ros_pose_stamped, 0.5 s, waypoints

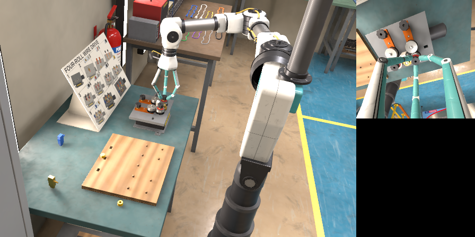R 425 -381 121, -1 1 -100, -68 -73 0, 19, tips 0 -15 199, 13 9 199, -14 9 199. Camera 86 879 918, 17 -80 -57, -95 -29 12
pose: {position: {x: 0.4253, y: -0.3813, z: 0.1205}, orientation: {x: -0.931, y: 0.366, z: 0.006, w: 0.003}}
gripper: {position: 0.0186}
thumb: {thumb_x: 0.0000, thumb_y: -0.0153, thumb_z: 0.1990}
index: {index_x: 0.0127, index_y: 0.0086, index_z: 0.1990}
middle: {middle_x: -0.0136, middle_y: 0.0093, middle_z: 0.1991}

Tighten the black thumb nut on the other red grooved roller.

pose: {position: {x: 0.4264, y: -0.3809, z: 0.1212}, orientation: {x: -0.567, y: 0.824, z: 0.005, w: 0.003}}
gripper: {position: 0.0039}
thumb: {thumb_x: 0.0000, thumb_y: 0.0014, thumb_z: 0.1935}
index: {index_x: -0.0063, index_y: -0.0047, index_z: 0.1910}
middle: {middle_x: 0.0060, middle_y: -0.0066, middle_z: 0.1901}
